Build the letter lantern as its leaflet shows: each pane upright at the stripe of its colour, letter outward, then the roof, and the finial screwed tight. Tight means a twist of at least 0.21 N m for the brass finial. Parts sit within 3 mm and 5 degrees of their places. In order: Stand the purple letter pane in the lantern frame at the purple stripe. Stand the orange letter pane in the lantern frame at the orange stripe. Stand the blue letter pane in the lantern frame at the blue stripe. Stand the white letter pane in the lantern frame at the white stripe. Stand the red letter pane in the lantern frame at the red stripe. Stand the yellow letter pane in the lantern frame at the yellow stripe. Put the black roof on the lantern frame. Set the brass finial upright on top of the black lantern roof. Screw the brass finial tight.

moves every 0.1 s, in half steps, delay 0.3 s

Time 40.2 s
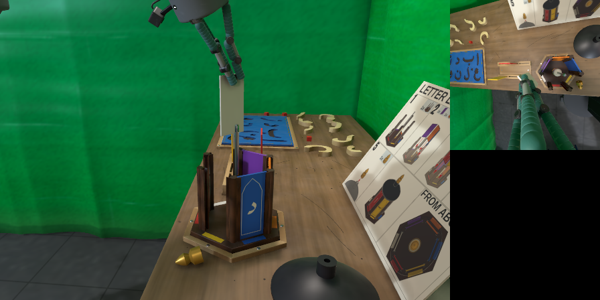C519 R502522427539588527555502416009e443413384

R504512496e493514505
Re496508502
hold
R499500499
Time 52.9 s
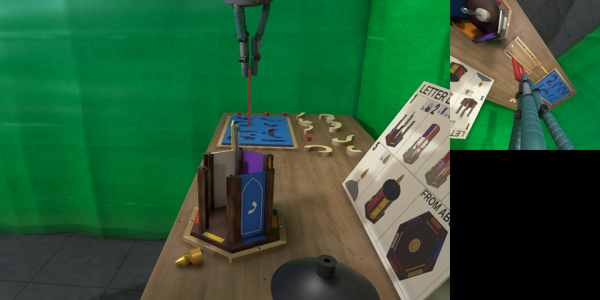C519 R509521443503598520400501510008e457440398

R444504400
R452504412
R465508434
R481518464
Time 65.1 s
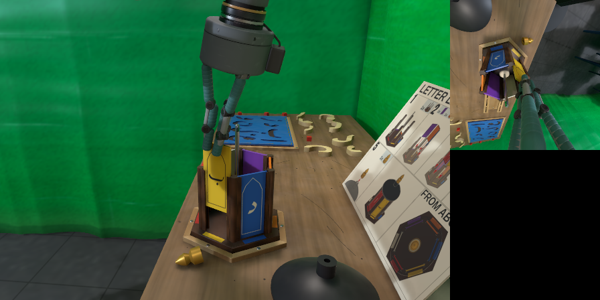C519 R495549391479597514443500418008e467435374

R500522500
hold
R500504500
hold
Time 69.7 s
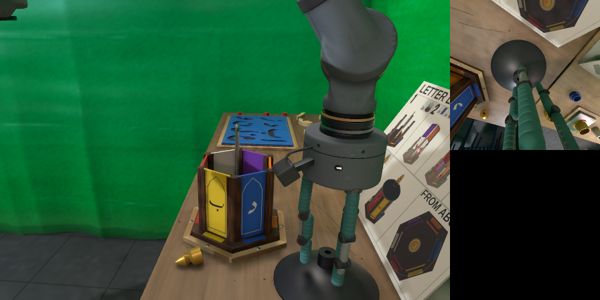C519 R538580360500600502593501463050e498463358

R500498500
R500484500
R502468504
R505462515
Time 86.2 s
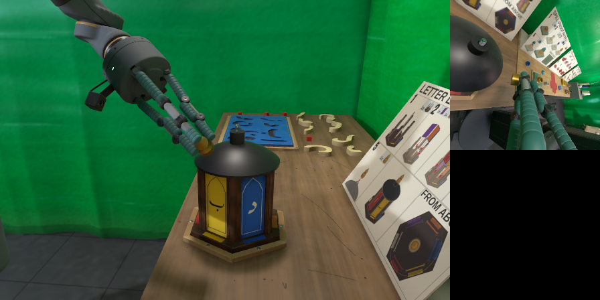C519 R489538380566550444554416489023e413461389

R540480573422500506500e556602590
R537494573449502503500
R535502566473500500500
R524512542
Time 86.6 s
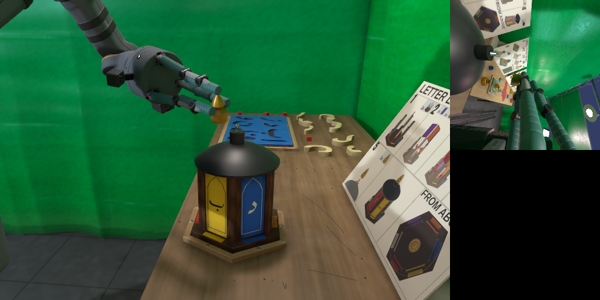C519 R496526392570509430558435549023e423476410

R511520518
R502516504
hold
R501502499
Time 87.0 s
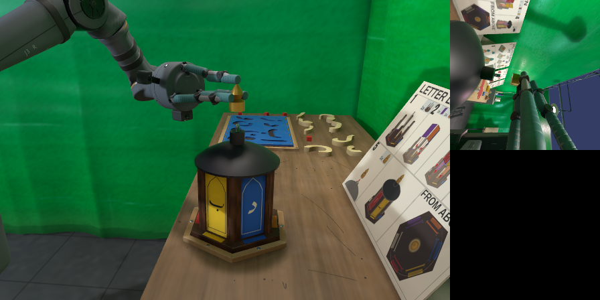C519 R502526405569493428560450562023e432490422

hold
hold
hold
hold
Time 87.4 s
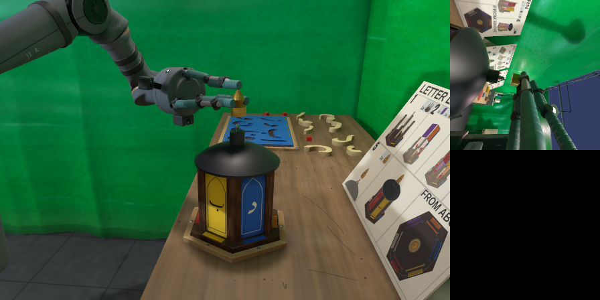C519 R503529406570493429559450563023e432492422

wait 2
R497506500
R496514499
R497516500
R500514500
R500512500
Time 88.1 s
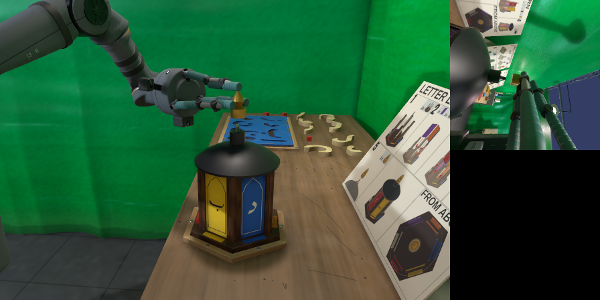C519 R503530406570493429559450563023e432492422

R500512500
R500512500
R501510499
R500506500
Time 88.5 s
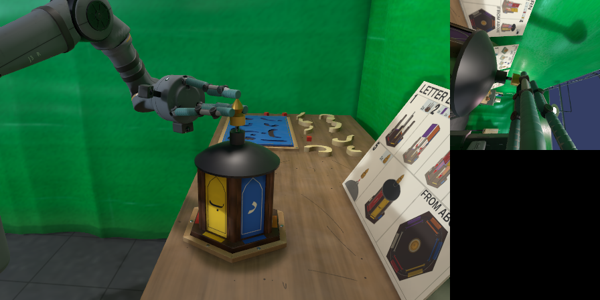C519 R502533406570492429559450563023e432495423

R500502500
hold
hold
R500500503500500500534
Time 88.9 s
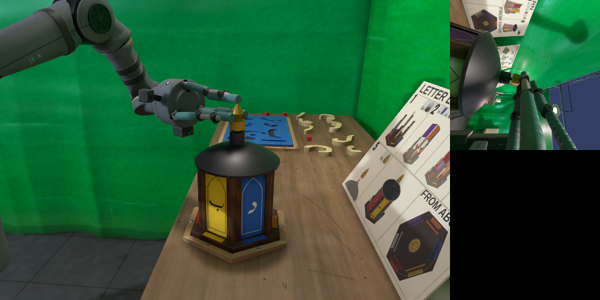C519 R502535405570493429559450563023e433496424

hold
hold
hold
hold
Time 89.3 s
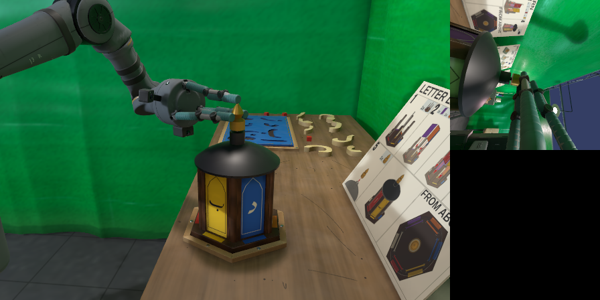C519 R502535405569493428559450563025e433496424

hold
hold
hold
R501500499502500504500
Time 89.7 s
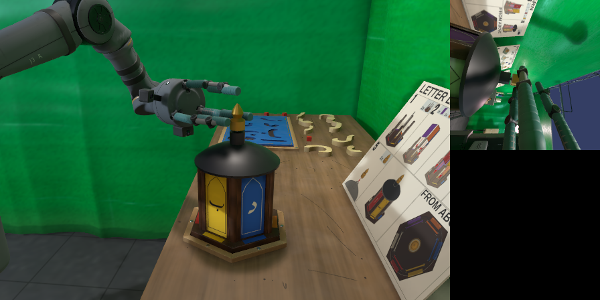C519 R502535406570493429559450563056e433496424

R501500499509500511500
R504500496521500519500
R505500494533500529500
R504500493539500537500
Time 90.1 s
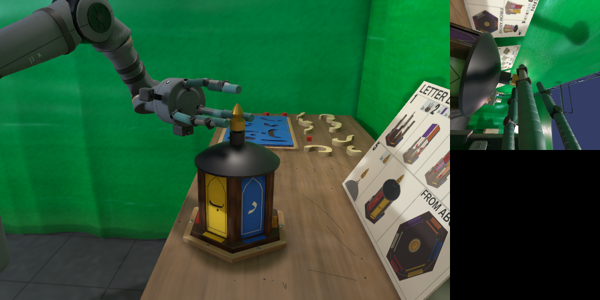C519 R503535405570495428561451562058e433496424

R504502493541500541500
R505504494542500540500
R507504495541500539500
R504504496541500539500
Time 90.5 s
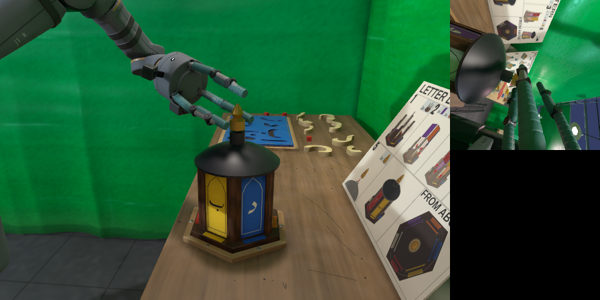C519 R503535404567529431572452550058e430482416

R503506497542502540500
R501506499542502540500
R501506499541500539500
R501506499537492543500
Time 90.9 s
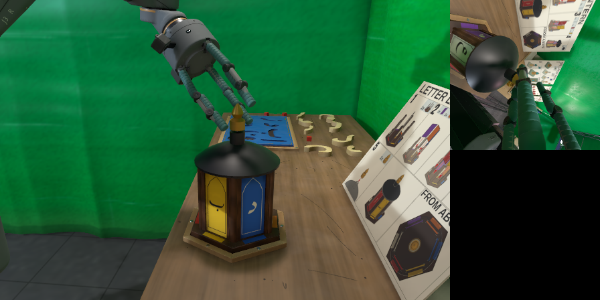C519 R504536403553566446585462537058e430468402

R500508500531476549500
R499508501530462551500
R497506503530452548500
R496504502526448540500
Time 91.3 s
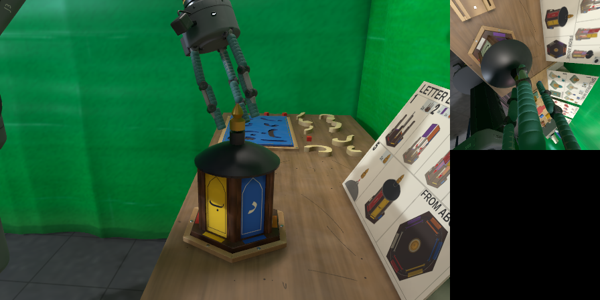C519 R505537403529591471593481533058e437461390

R497504500520452529500
R496504502512462519500
R496502502508474509500
R497502500504486504500
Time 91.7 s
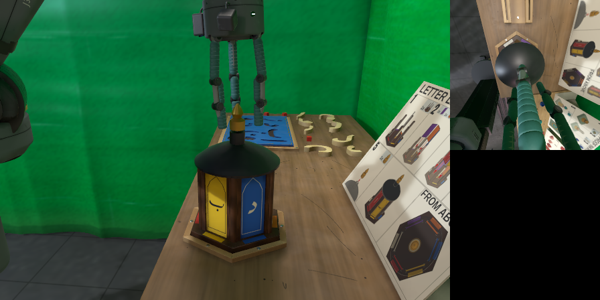C519 R505537404504600496578499563058e449459381

hold
hold
hold
hold
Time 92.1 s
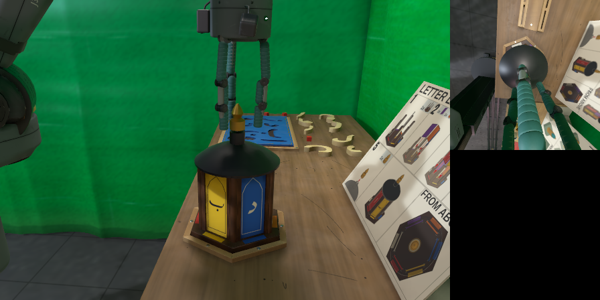C519 R504538404498600502566500575058e453459378

hold
R501500499500500500463
R501502499
hold
R499500499499508501500
R499500501499548501500
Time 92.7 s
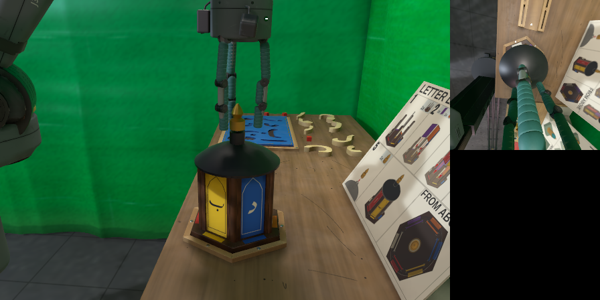C519 R504538404498600502566500575058e453459378

R501500501499590499500e489508509
R500500500499608499500
R501500501500612497500
R501500501501614499500
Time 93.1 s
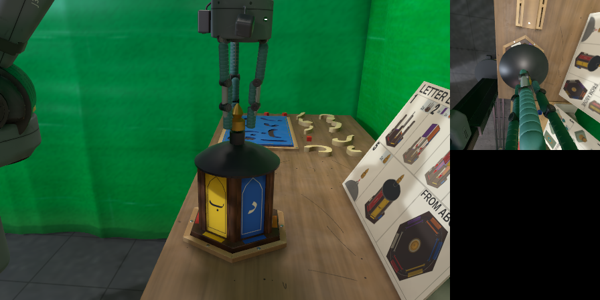C519 R504538404497600502577501564029e453459378

R501500501500612500500
R501500501500612500500
R503500500499612499500
R503500500499612499500
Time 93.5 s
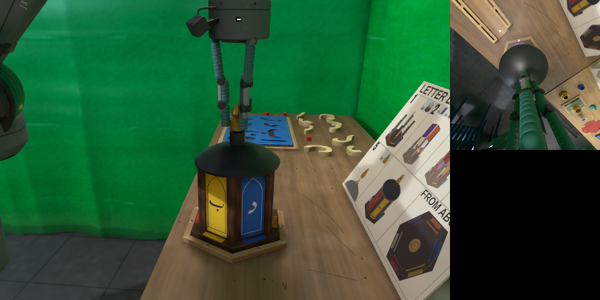C519 R504538404500600503599501484027e451460379

R503500500500614497500
R503500500500614497500e493514507
R503500500500612497500
R503500500500612497500
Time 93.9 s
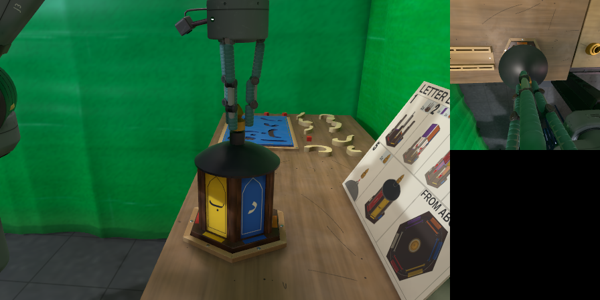C519 R504538404501600501553501415027e450462380

R503500500499612499500
R503500500499612499500
R503500500500614497500
R501500499500612497500
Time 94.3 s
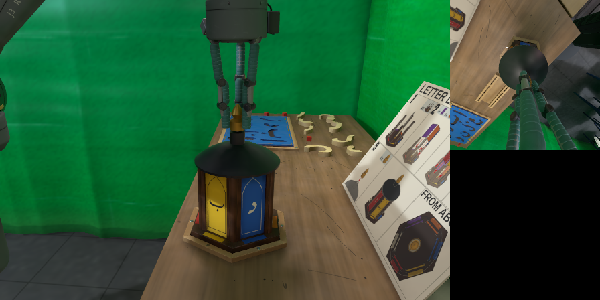C519 R504538404502600500469501405027e449464382

R501500499499612499500
R501500499499612499500
R501500499499612499500e506520505
R501500499499614499500
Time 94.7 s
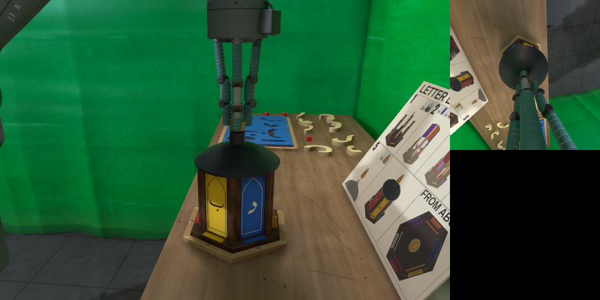C519 R504538404501600498408500462027e449466383

R501500499497614497500
R501500499499612499500
R501502499499604499500
R501502499499564499500
